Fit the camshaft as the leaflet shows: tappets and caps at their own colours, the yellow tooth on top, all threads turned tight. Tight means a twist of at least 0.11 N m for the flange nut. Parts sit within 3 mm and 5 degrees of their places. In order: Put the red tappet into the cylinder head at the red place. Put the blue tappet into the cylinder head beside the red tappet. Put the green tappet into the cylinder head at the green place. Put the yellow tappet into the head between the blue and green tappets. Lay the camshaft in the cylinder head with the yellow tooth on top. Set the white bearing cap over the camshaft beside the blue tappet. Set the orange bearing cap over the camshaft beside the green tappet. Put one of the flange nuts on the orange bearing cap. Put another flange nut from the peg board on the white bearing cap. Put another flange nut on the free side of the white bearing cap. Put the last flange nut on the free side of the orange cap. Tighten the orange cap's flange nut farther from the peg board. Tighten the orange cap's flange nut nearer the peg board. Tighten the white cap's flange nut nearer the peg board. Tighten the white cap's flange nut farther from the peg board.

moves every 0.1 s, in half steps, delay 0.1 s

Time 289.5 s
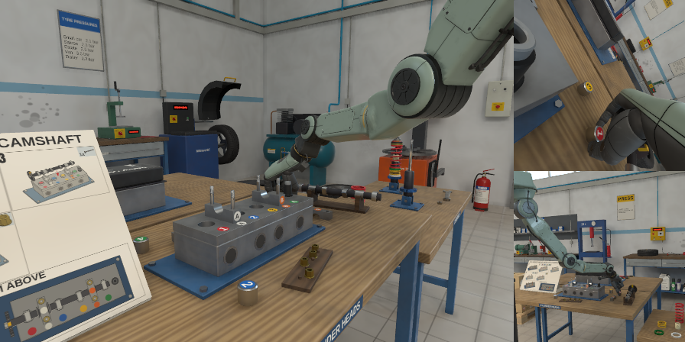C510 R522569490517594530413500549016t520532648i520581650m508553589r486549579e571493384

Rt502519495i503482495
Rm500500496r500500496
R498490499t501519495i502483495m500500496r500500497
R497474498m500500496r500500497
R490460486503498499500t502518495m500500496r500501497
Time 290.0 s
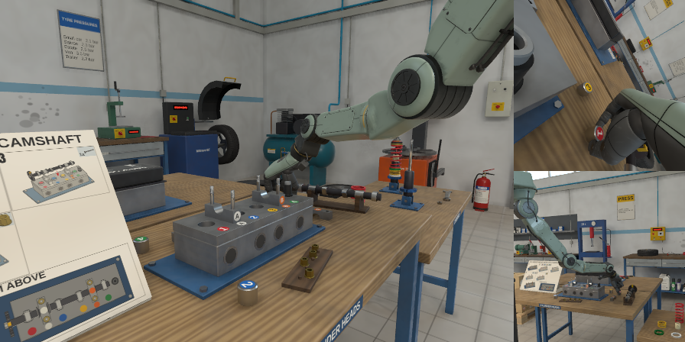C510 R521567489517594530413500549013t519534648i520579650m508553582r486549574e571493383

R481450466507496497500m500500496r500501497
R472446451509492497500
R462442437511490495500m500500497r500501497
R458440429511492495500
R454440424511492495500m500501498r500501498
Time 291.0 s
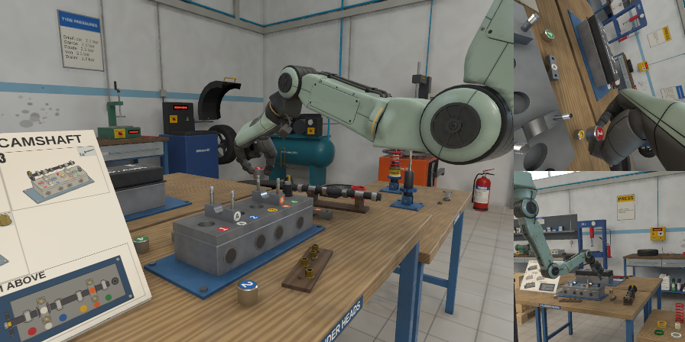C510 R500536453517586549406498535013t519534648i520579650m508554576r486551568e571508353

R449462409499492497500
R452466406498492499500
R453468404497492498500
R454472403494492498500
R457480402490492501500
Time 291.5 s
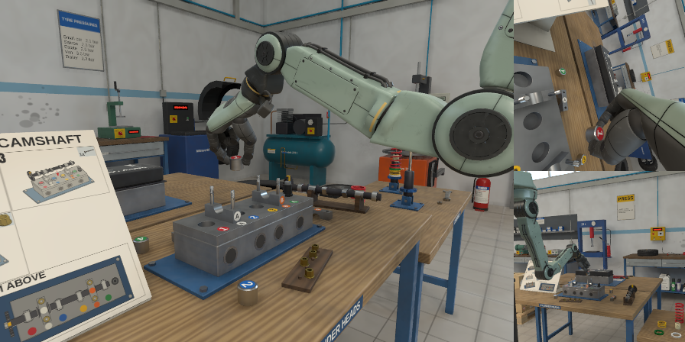C510 R486526427514586549404500528013t519534648i520579650m508554576r486551568e570509345

R461488400487490501500
R463500399485490505500
R467516401482490505500
R477544415483490503500
R483566434485492505500
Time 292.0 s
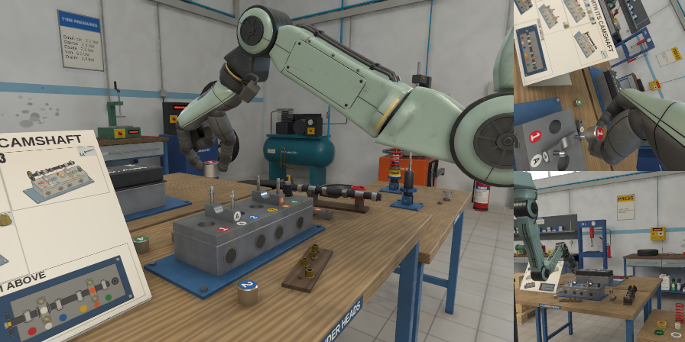C510 R477530400508592538402501519013t519534648i520579650m508554576r486551568e571511338

R490574460491494503500
R497566483494496501500
R501546496
R500524500
R500510500
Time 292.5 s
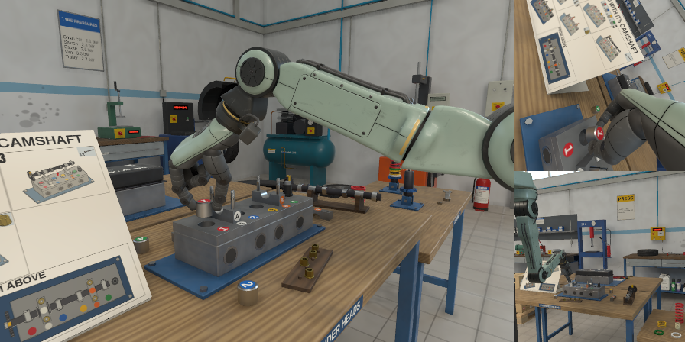C510 R476544394506594534401500516013t519534648i520579650m508554576r486551568e576512335

hold
R500500500
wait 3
R502504501
R505508503
R505514503
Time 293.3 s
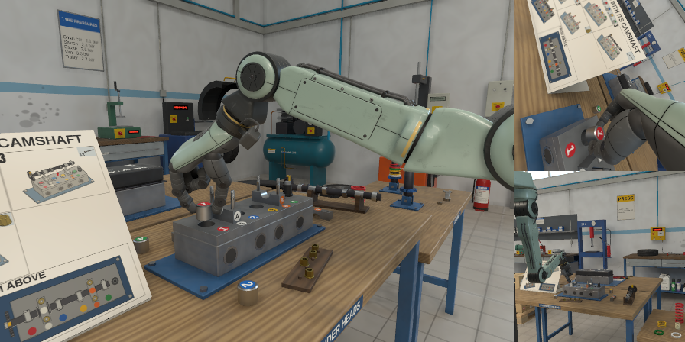C510 R476546394506594534401500516013t519534648i520579650m508554576r486551568e577512335

R502516501
R500518500
R500516500
R500510500
hold
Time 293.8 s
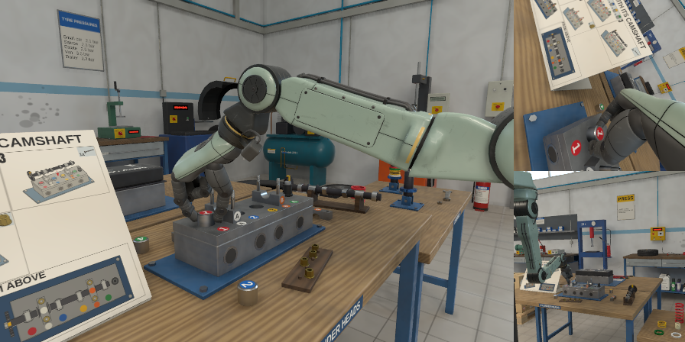C510 R476549395505594534401500516013t519534648i520579650m508554576r486551568e577512334

hold
Rt502509498i501491498
Rt500499500i500499500
Ri500501500
hold
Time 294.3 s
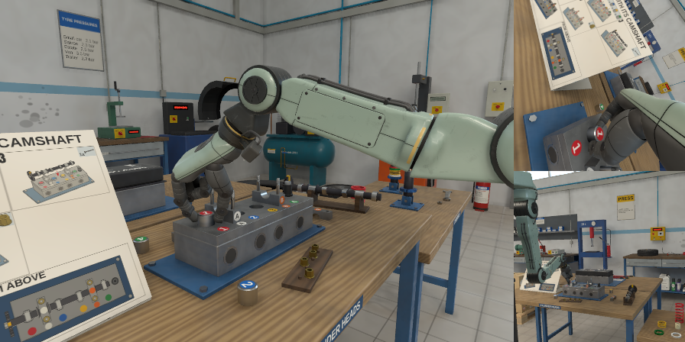C510 R476549395505594534401500516016t519532649i520579650m508554576r486551568e577512334

Rt501500500i500502500
hold
Rt500495500i499505500m500500501r500500501
Rt500491500i499509500m500499506r500498505
Rt501490500i499510500m500500507r500499506
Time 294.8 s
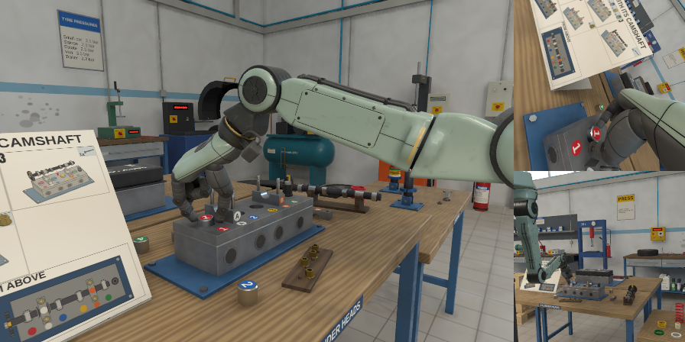C510 R476550395505594534401500516021t518528648i520584649m508553578r486550570e577512334

Rt501492500i499508500m500500507r500499507
Rt502495500i500505500m500500507r500499506
Rt501498501m500499506r500499505
Rt501503500i501499500
Rt501510499i501490499m500500499r500500499
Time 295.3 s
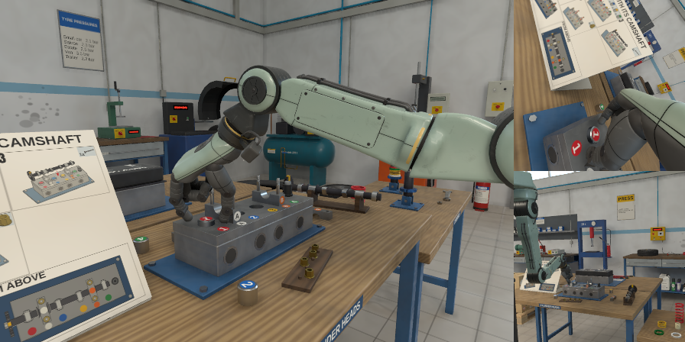C510 R476550395506594534401500516031t519523648i519592649m508552589r486548579e577512334

Rt502517497i502483498m500500496r500500496
Rt502518496i502483497
R501490498t501511498i501488498m500500496r500500497
R499468494t500505500i500497500m500500496r500500497
R504452486493502503500t500494503i499506502m500500496r500501497
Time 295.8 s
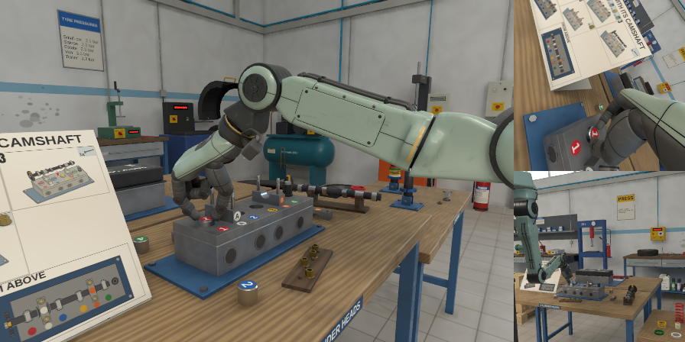C510 R476547394505594534401500516004t520540646i521574647m508553583r486549574e577512334

R515446477484506506500t499487503i498510503m500500503r500500506
R532458466474508507500t500486502i499510502
R547480454468508508500
R551504448466510509500t500496500m500500503
R552528446464510507500
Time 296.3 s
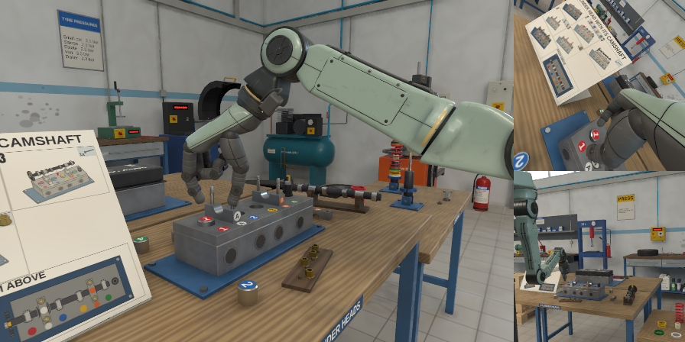C510 R485539383500599511403497524026t520525649i520587650m508552586r486549580e584513331

R550546449462510506500m499500503
R546558451462510506500m499500503
R537562458467508507500
R528558468474508507500
R517546478482506505500
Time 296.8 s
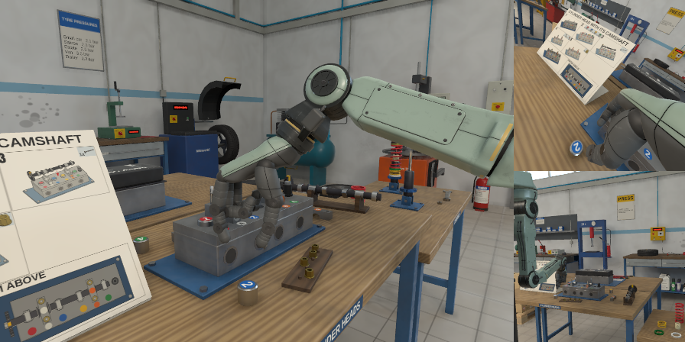C510 R496554369492598479405499532026t520525649i520588650m508552590r486549580e597514323

R508528488492502502500
R501514496
hold
R500502500
hold
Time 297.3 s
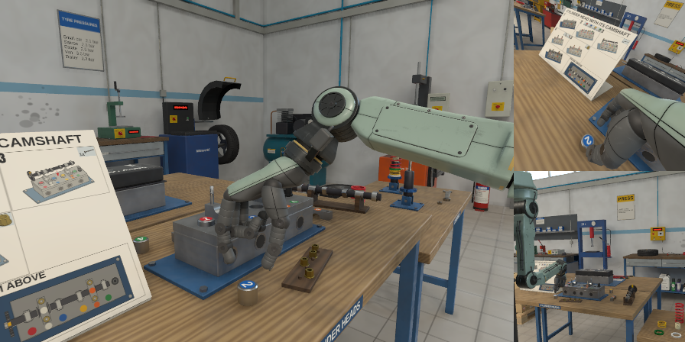C510 R497558367491597476406500533026t520525649i520588650m508552590r486549580e599514321

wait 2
R499522494
R497544491
R496550488
R497542491
R499524494
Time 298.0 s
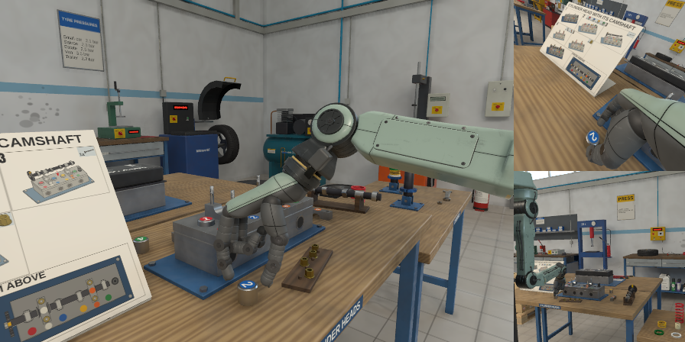C510 R496567365492597476406500533026t520525649i520588650m508552590r486549580e600514321

hold
R500500500
hold
Rt500502500i500497500
Rt500505500i500494500
Rt500508500i501491500
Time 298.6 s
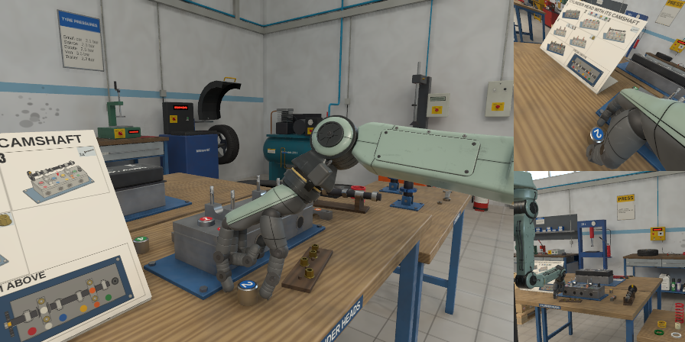C510 R496568365491597476406500533023t520527649i520585650m508552590r486549580e600514321

Rt499510500i500493500
Rt499504500i500494500
Rt500501500i500495499
Rt502507498i502488497m500500497r500500497
Rt502516495i503482494m501500496r500500496
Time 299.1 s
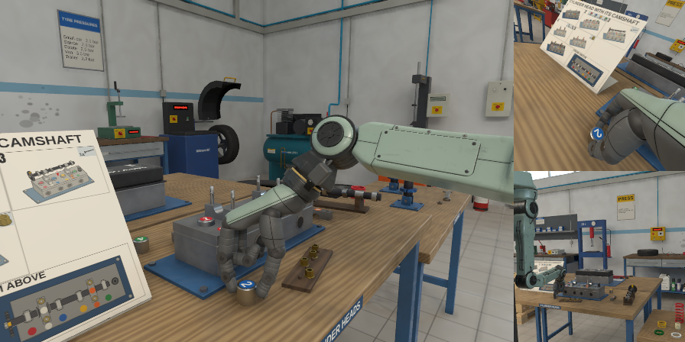C510 R496568365491597476406500533014t519532649i521578650m508552589r486549579e600514321

R500498500t502519494i503481494
R502484501t502520494i503481494m500500496r500500497
R503468507499502502500t502520495m500500496r500500497
R512456525496506502500m500500496r500500497
R522450546495512504500m500500496r500501497
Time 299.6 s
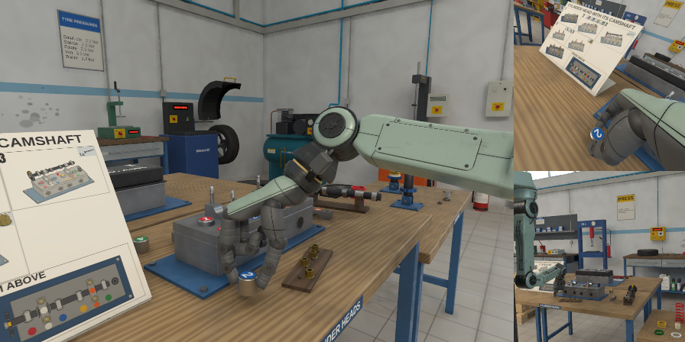C510 R498562367490596475406499535013t519533648i521577650m508552582r486549574e600514320

R526444565494516506500m500500496r500501497
R528438578494516506500
R523434585494518506500m500501497r500501497
R514434588494518506500
R500440591496518502500
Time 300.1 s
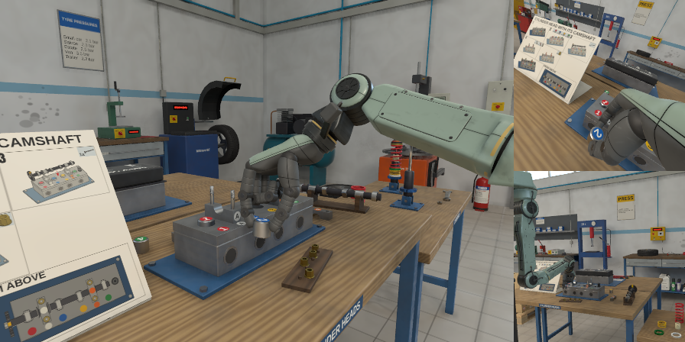C510 R503545388479594472414496550013t519533648i521577650m508553577r486550569e594514326

R483448592498518499500t503519495m500501499r500501498
R462468587502516494500
R444490578505514492500
R442514555508512488500
R453532531510510488500
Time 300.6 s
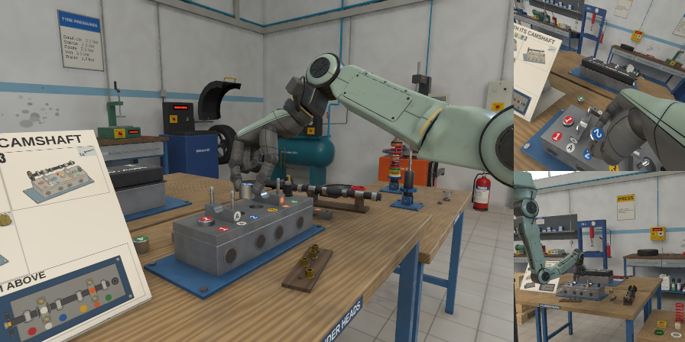C510 R493539410481595476422500562014t520533648i521577650m508554576r486551567e580512343

R475530512
R494520501
R501512498
hold
hold
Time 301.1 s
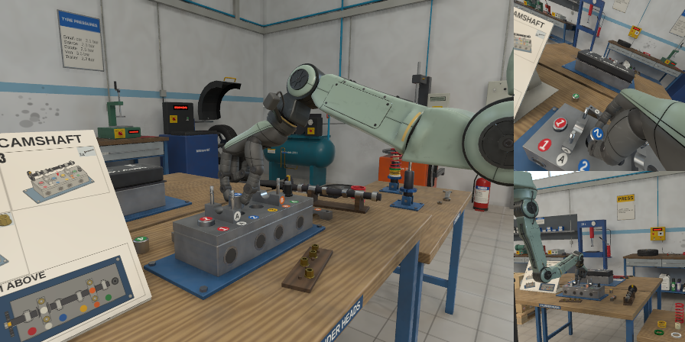C510 R490544412483596480423500564014t520533648i521577650m508554576r486551567e579511343

hold
hold
R500500500
hold
hold
R502510501
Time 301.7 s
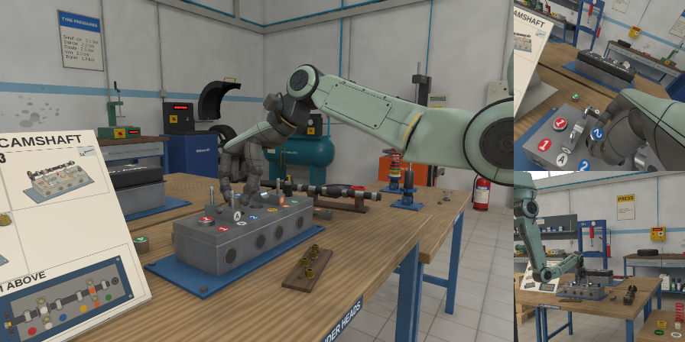C510 R490544412483597480423500564014t520533648i521577650m508554576r486551567e579511343

R503522499
R504524498
R503520499
R500512500t504520495i502482495
R500504500
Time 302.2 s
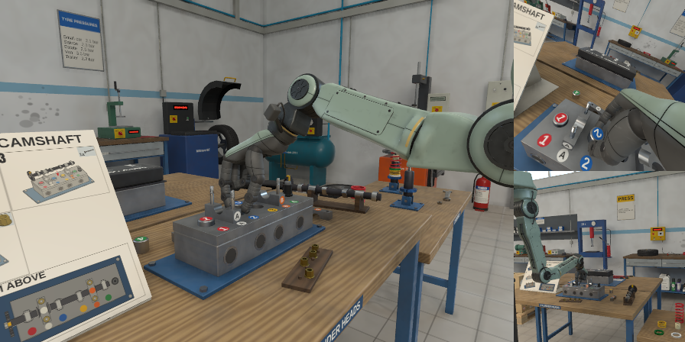C510 R490549412483597480423500564014t520533648i521577650m508554576r486551567e580512342

hold
hold
Rt502514497i502485496
Rt501505499i501495499
Rt500499500i500501500
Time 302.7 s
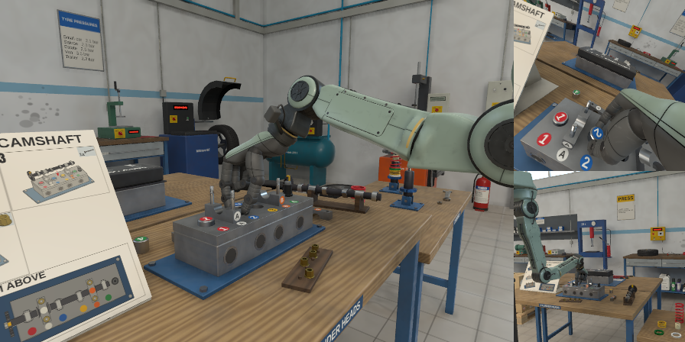C510 R490549412483597480423500564014t521533649i521578651m508554576r486551567e580512342

hold
Rt500499500
Rt500499500i500501500
Rt500497500i500503500
Rt500492500i499508499m500499504r500499504
Rt499489500i499510499m500500507r500497507
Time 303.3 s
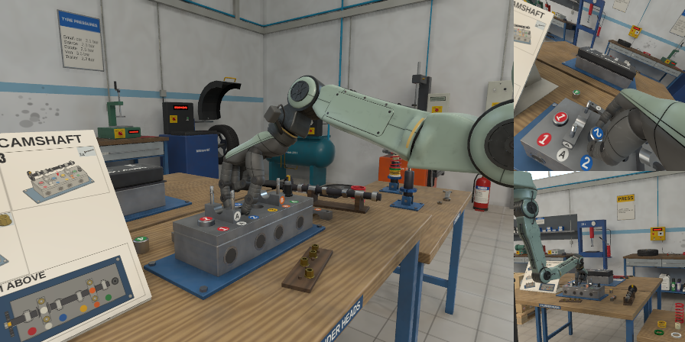C510 R490550412483597480423500564018t521531648i521582650m508554576r486551567e580512342

Rt499490500i499507499m500500507r500497508
R500502500t498492500i499501500m500500507r500499507
Rm500499506r500500505
Rt498496500m500499505
Rt498498500i500499500r500500502
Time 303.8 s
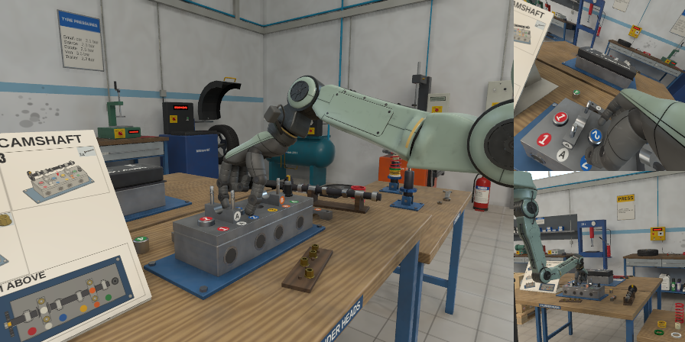C510 R490550412483597480423500564031t520521648i519589650m508553588r486548578e580512342

Rt498499501
Rt498500501
hold
Rt498501500
hold
Rt498501500
Rt498502500
hold
R500500500t498502500
R501484503t498503499
R501466506
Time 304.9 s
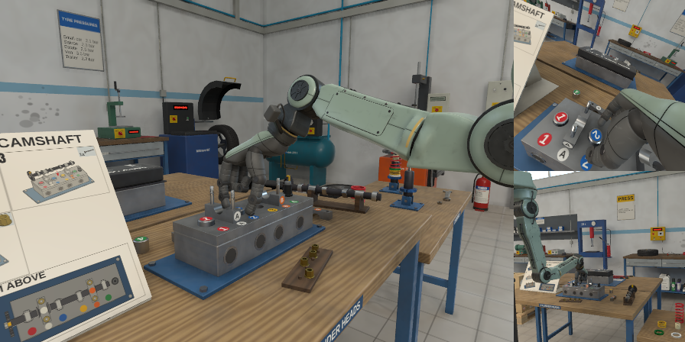C510 R491548412483597480423500564028t518523649i519589650m508552589r486548580e580512343

R493462510499500502500t501501500
R480474516496500502500
R456482531491498506500
R432488542488498511500
R413494541485498512500
